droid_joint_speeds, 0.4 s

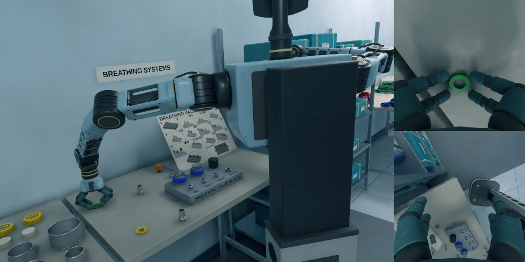R joints 102 61 -89 112 -80 99 45, 434 -241 295, 0 0 -100, -99 -13 0, 112, tips 19 -66 131, 19 66 131, -19 66 131, -19 -66 131. L joints 73 85 -118 62 -66 50 -111, 307 654 -3, 0 0 -100, 18 -98 0, 29, tips 19 22 109, 19 -22 109, -19 -22 109, -19 22 109. Torso joints 783. Base. Camera -715 357 525, 96 -12 -25, -15 -99 -9

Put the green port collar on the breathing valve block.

[0.00, -0.01, 0.00, 0.00, 0.00, 0.00, 0.00, 0.00, 0.000, 0.000, 0.000, 0.000, 0.000, 0.000, 0.000, 0.000, 0.000, 0.000, 0.000, 0.000, -0.01, -0.01, 0.00, -0.01, 0.01, 0.00, 0.00, 0.80, 0.000, -0.014, 0.000, 0.000, 0.013, -0.001, 0.000, 0.010, 0.000, 0.000, -0.013, -0.001, 0.000, 0.000, 0.000, 0.000]
